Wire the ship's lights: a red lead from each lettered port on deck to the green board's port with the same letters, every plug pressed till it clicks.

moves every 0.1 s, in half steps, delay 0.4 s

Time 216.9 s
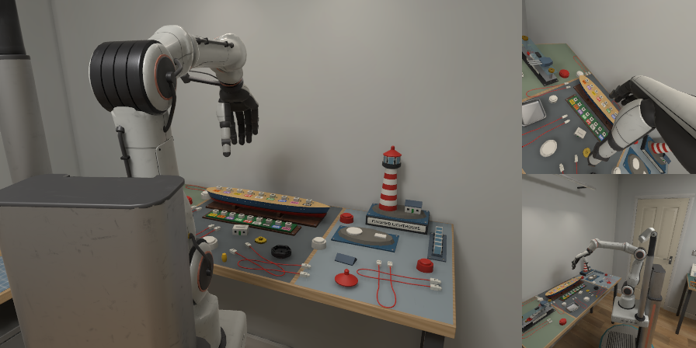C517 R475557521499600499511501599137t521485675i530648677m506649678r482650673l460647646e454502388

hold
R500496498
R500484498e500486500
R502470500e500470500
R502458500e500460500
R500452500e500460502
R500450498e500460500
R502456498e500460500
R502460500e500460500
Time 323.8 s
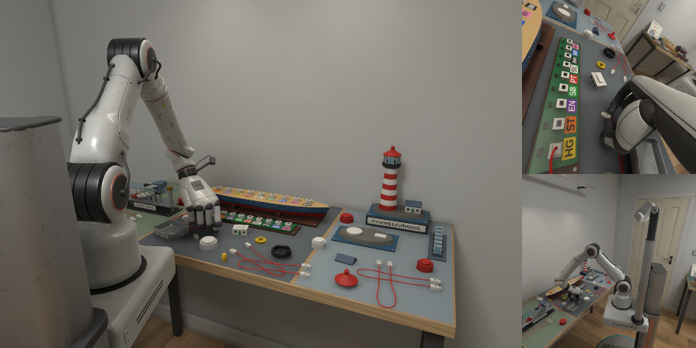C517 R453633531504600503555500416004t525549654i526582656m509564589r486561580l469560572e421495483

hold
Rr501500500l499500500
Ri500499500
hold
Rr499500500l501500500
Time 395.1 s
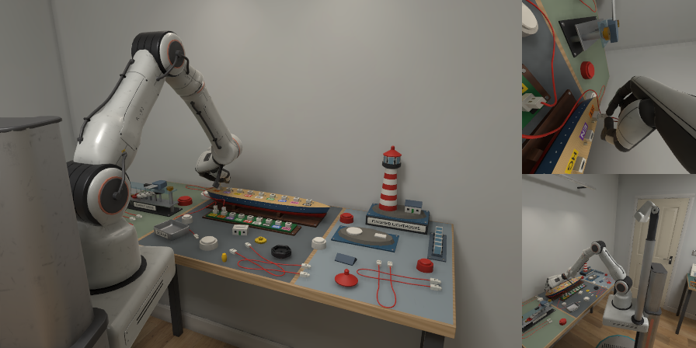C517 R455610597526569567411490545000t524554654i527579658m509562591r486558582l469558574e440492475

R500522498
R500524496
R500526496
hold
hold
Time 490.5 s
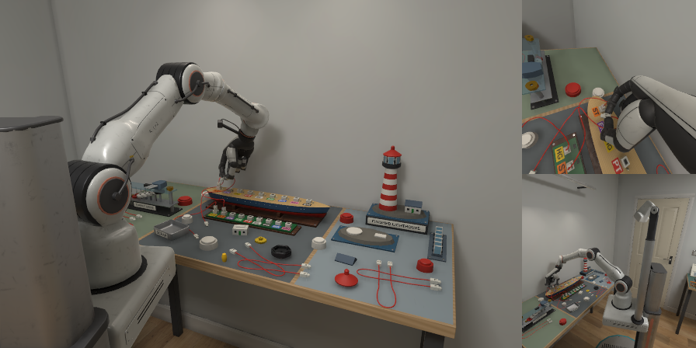C517 R462607589483595476469518593000t524553654i529579656m509564588r486562579l468560571e448509487

R494492494528470444500
R494496494529470456500
R496498494526470468500
R502500494522472474500
R504500496517480485500
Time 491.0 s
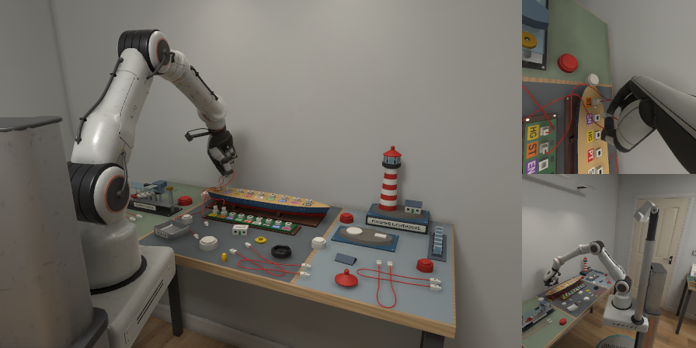C517 R464604589542590494465522591000t523553654i526579656m509564588r486562579l468560572e431491477

R500500498510488493500t505522488i504479487
R498500496506490498500t506524487i505477485
R496504494506490500500t506520490i504480489
R500502496506490500500t504516492i503484491m500501498r499501498l500501498
R502500498506490500500t503512495i502488494
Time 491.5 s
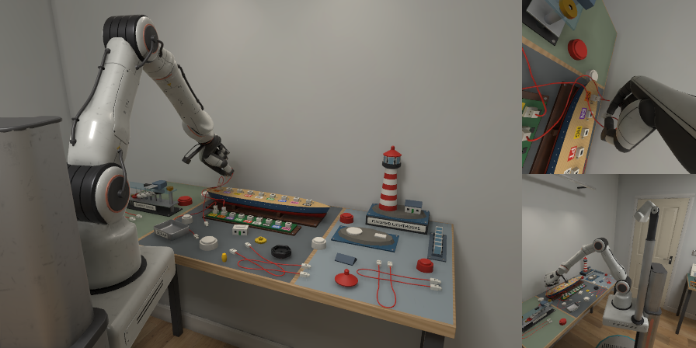C517 R465603590561575524449515584000t523553654i526579656m509564588r486562579l468560572e427484469

R502500496506492498500t502511495i502490494m500500499r500500499l501500500
R502500496506492498500m500500501r500500501l501499501
R502498498506490498500
R502500496506490498500
R504500496508488497500
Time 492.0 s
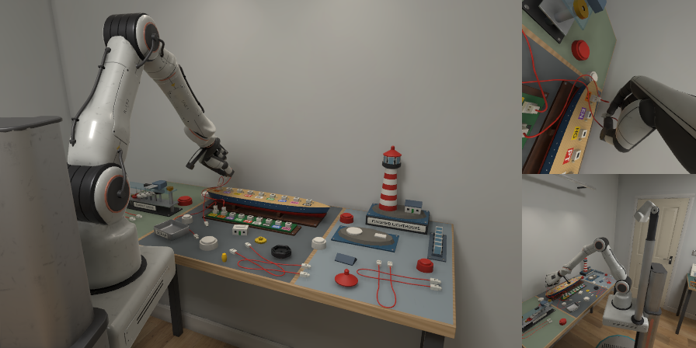C517 R464603591560572534441511580000t525553654i526579656m509565587r485562577l468561570e427483467

R508502497518472501500
R510508495524456504500t503513494i503487493m500499501r500499501l501500501
R509516491521454508500t503516492i503484491
R510518493517458509500t502519491i504482490
R508522495511468507500t502521489i504480488
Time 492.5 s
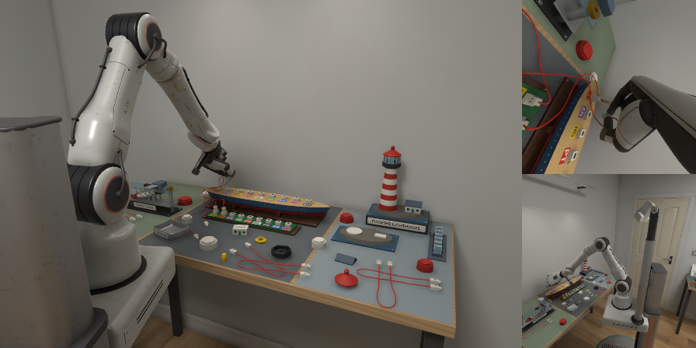C517 R465603591557568546433507574000t525553654i526580656m509565588r486562578l468560571e429483467

R506526498505480508500t503523487i505477486
R504516500t503524486i505476485
R502504498500498502500t503523488i504478487
Rt503519491i504481490m500500499r500501499
Rt502515493i502485492m500501499r500501498l500500499
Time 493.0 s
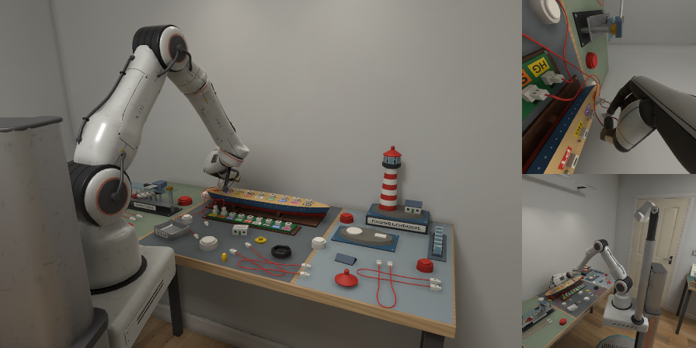C517 R465607591532561573411492545000t525553654i526580656m509564589r486561579l469560572e442489470

Rt502511495i502489494
Ri502488494r500500499
R500502498502502502500m500500501l501500501
R500506498506502504500
R500510498508502505500
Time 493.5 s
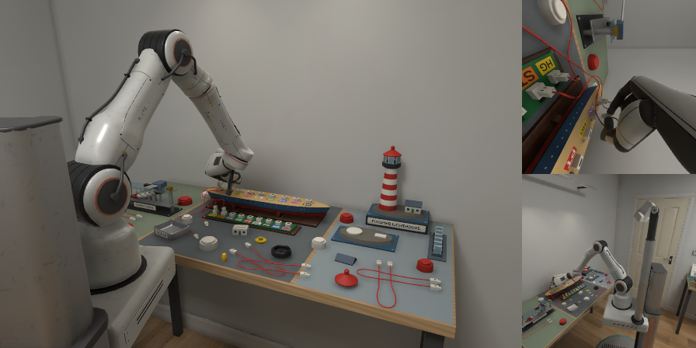C517 R466609591529561574410490543000t524553654i526579656m509565588r486562578l468560571e444491472

R502508498508504505500
R502506498506504504500
R502504498504502502500t502513494i503487493m500499500r499500501
R500506500t502512495i502488494
R500504500502500500500
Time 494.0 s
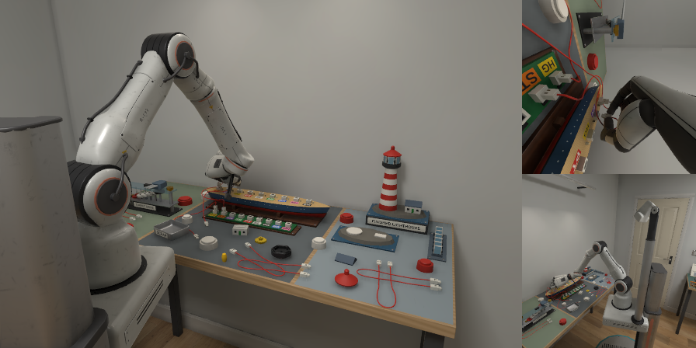C517 R466610591528559576412486544000t524553654i526580657m509565589r486562578l468560572e446493473

R498502498
R500502494t502513494i502487493
R500502498t503516493i503484492
R500502502t503518491i504482490
R500502500t503521490i504480488
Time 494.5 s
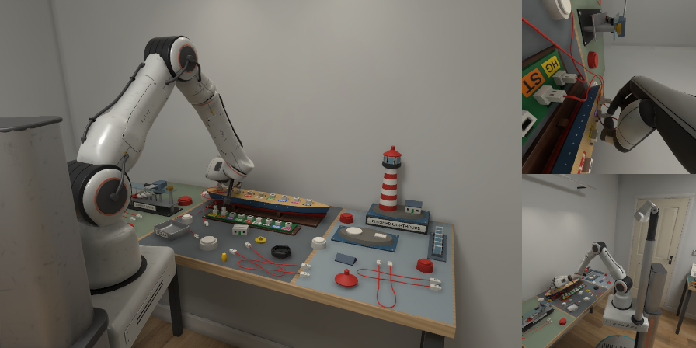C517 R466612592529557577412483545000t524553654i526580657m509564589r485562579l468560572e447495474

R500502498t504523488i505478486
R500502498t505525486i505476484
hold
Ri505476485
hold
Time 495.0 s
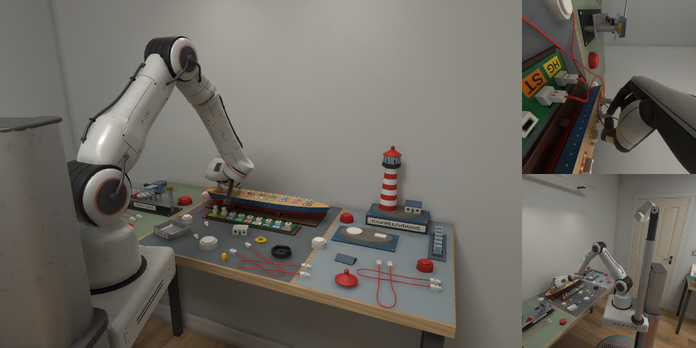C517 R466612592529557577412483545000t523553654i526579656m509564589r485562579l468560572e447495475

R500502498
R500504498
R500506498
R500508500
R500510500
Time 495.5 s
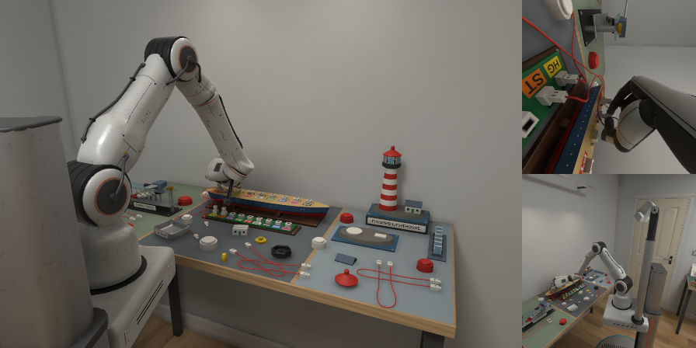C517 R466612592529557577412483545000t523553654i526579656m509564589r485562579l468560572e447495475

R500512498
hold
R500512500
hold
R500510500500500500500
hold
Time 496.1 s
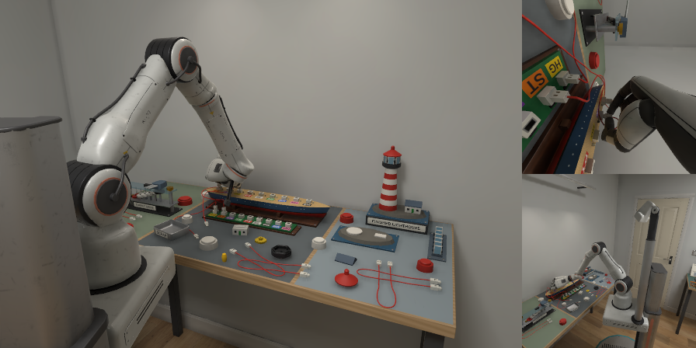C517 R466613592529557577412483545000t522553653i526579656m509564589r485562579l468560572e447495475

Rt506524487
R500506498t505518491i504483490m500499504r500499502l501499502
R500502498t503504498i501496497m500497510r500497508l502497507
R500502500t502495501i499506500m500500510r500498509l502495508
Rt502494501i499507500m500500507r500499505l501498508
Rt502494501i499507501r500500503l500499505
